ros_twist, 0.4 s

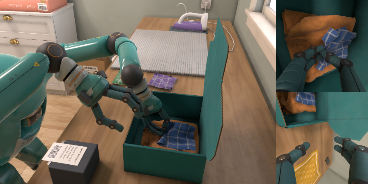R 591 -179 1003, 77 1 -64, 64 1 77, 60, tips 0 -39 145, 12 38 147, -12 38 147. L 657 19 812, 45 1 -89, 89 3 45, 0, tips 0 6 145, 12 -3 147, -12 -3 146. Base. Camera 728 -644 1382, -20 83 -53, 97 23 0

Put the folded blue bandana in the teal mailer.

right_twist: {linear: {x: 0.000, y: 0.000, z: 0.000}, angular: {x: 0.00, y: 0.00, z: 0.00}}
right_gripper: {position: 0.060}
right_thumb: {thumb_x: 0.000, thumb_y: 0.000, thumb_z: 0.000}
right_index: {index_x: 0.000, index_y: 0.000, index_z: 0.000}
right_middle: {middle_x: 0.000, middle_y: 0.000, middle_z: 0.000}
left_twist: {linear: {x: -0.017, y: -0.005, z: 0.012}, angular: {x: -0.02, y: 0.22, z: 0.00}}
left_gripper: {position: 0.000}
left_thumb: {thumb_x: 0.000, thumb_y: 0.000, thumb_z: 0.000}
left_index: {index_x: 0.000, index_y: 0.000, index_z: 0.000}
left_middle: {middle_x: 0.000, middle_y: 0.000, middle_z: 0.000}
cmd_vel: {linear: {x: 0.000, y: 0.000}, angular: {z: 0.000}}
